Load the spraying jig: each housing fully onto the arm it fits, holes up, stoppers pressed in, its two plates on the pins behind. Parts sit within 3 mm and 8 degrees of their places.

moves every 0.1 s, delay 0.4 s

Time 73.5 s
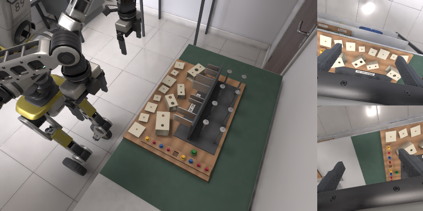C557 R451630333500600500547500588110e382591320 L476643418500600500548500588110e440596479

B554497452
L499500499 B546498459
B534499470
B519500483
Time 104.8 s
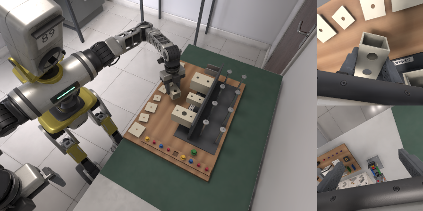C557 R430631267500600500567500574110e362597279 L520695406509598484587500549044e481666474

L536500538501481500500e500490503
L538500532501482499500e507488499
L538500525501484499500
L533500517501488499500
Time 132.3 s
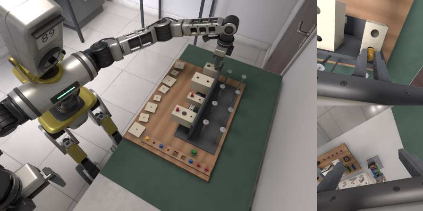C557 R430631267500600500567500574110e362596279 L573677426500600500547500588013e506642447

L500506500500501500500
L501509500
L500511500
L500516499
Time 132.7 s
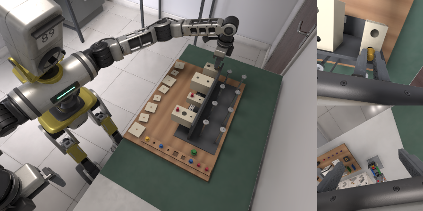C557 R430631267500600500567500574110e362596279 L573677426500600500547500588013e506642447

L501526499
L501525499
L501509500
L502502500
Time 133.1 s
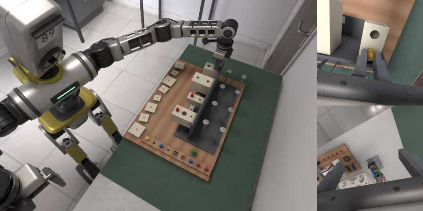C557 R430630267500600500567500574110e362596279 L573680426501600499548500588013e506643448

L501501500
L501501500
hold
hold
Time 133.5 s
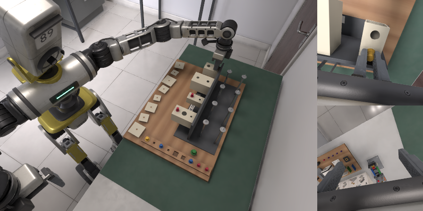C557 R430631267500600500567500574110e362597279 L573681426500600500548500588013e506643447

L501501499500500500513
hold
hold
L500499500
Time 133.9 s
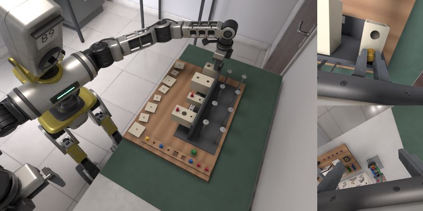C557 R430630267500600500567500574110e362597279 L573681426500600500548500588013e506643447

hold
hold
L500494500
L500485500
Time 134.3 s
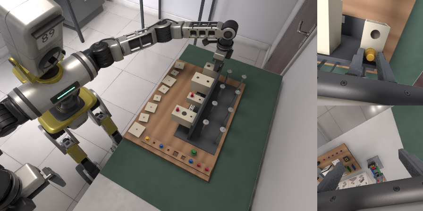C557 R430630267500600500567500574110e362596279 L573681426500600500548500588026e506643447

L498480489500500499500
L494481470499500498500
L491481453499500497500e504492490
L489480443498500496500e504491487
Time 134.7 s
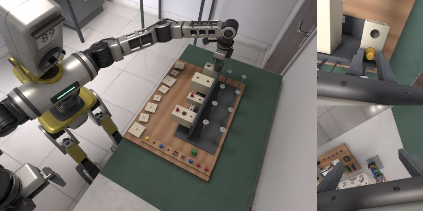C557 R430630267500600500567500574110e362596279 L573678426500600499548500588026e507642446

L489480439498500496500
L488483438498500496500
L488488436497500496500
L488493436497500496500
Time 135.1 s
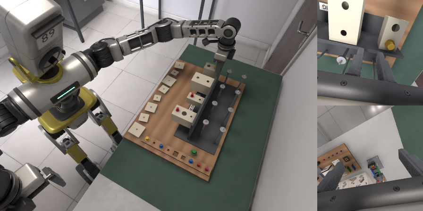C557 R430631267500600500567500574110e362597279 L570670408505600498548500588026e508639442

L488496436497500496500
L488498435497500496500e504493467
L488502435498500496500
L488506436498500496500
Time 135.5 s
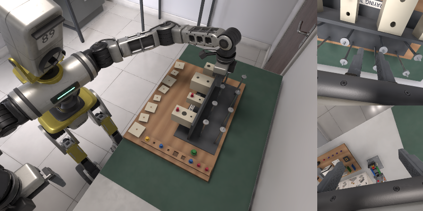C557 R430630267500600500567500574110e362597279 L565664381511599495548499588026e511637431

L489516439497500496500
L490527443497500495500
L491537449497500495500
L491544453497501496500
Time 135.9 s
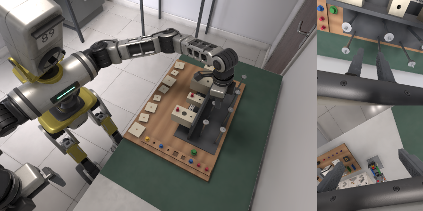C557 R430630267500600500567500574110e362597279 L559665353517598492548499588026e513635414

L492548456497501496500e497518475
L493548458497500496500
L494544462498500496500
L494539468498500496500
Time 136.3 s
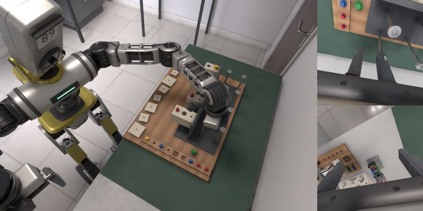C557 R430631267500600500567500574110e362597279 L555679330523596487548500588026e512641401

L496532477498500497500
L498524486
L499515493
hold
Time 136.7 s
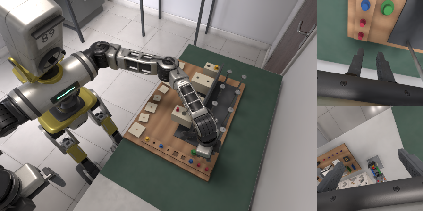C557 R430631267500600500567500574110e362597279 L552698313529595485548500588026e509649389

L500501500
hold
L500500500
L500503500
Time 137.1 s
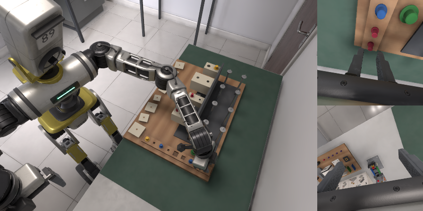C557 R430631267500600500567500574110e362597279 L551706309530594484548500588026e508653385

L500509500
L500513500
L500513500
L500509500
hold
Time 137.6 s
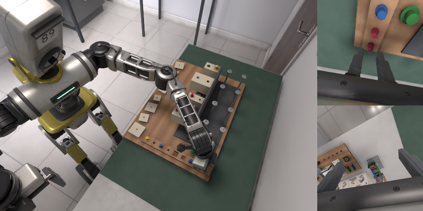C557 R430630267500600500567500574110e362597279 L551707309530594484548500588026e508654385

hold
hold
L500499500500500500474
hold
